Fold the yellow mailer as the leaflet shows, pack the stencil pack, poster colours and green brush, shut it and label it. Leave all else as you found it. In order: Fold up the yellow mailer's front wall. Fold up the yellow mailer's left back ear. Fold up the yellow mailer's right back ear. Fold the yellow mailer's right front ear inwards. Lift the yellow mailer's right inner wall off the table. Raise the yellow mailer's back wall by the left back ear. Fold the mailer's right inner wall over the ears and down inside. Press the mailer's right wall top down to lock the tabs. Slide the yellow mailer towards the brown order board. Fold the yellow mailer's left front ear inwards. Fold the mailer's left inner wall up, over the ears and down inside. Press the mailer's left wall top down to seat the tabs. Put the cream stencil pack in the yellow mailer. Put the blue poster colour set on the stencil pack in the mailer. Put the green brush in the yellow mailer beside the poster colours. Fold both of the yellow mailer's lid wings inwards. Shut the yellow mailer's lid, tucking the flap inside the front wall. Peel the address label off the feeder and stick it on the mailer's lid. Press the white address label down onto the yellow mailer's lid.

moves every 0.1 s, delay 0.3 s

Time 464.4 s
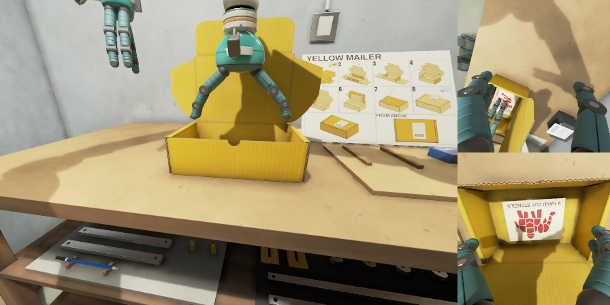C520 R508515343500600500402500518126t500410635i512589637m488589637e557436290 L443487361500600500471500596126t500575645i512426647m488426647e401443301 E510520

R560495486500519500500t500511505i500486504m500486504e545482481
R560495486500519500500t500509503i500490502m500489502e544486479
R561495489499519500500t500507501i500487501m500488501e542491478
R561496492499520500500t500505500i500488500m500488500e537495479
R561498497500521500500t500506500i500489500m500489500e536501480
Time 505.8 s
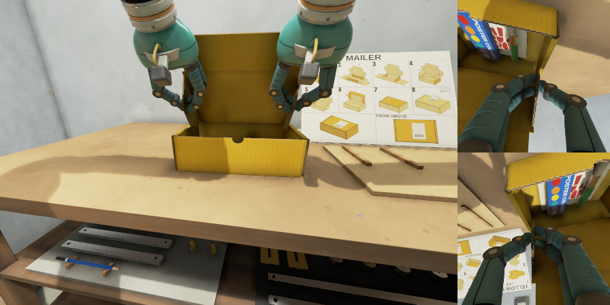C520 R530507337509575565404488527000t500491644i512506645m488505646e587427279 L479507343509575565401511501000t500513645i512498646m488496645e400448302 E510520

Rt500514494i500494498m500489495 L500497495t500503500i500495500m500496500
L499493490t500512499i500482500m500485501
L498488484t500521498i500475500m500477501e497488495
L496486481t500521499i500477500m500478501e497488494
L493489484t500509500
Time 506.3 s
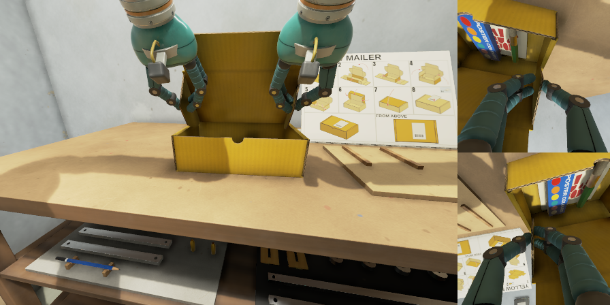C520 R530507337509575565404488527000t500491645i512506645m488505646e587427279 L478505340509575565401511501014t500521646i512491646m488490645e400447301 E510520

L487494491t500499501i500493500m500493500
L474494501499502500500
L464491509498505501500
L471480512497515505500
L484467514495525509500
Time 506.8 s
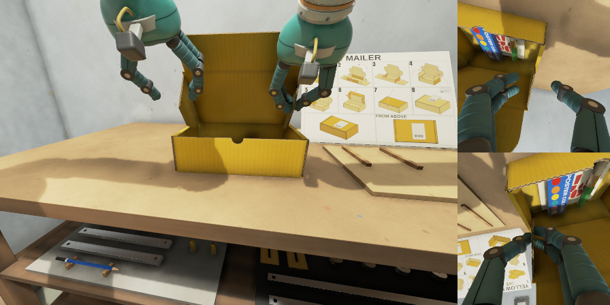C520 R530507337509575565404488527000t500491645i512507646m488506646e587427279 L472500334509575565401511502051t500536645i512468646m488468646e392443295 E510520

L493460515494530510500
L497459515494533510500
L502461515494534511500
L509464514493535512500e519487515
L521472511493536513500
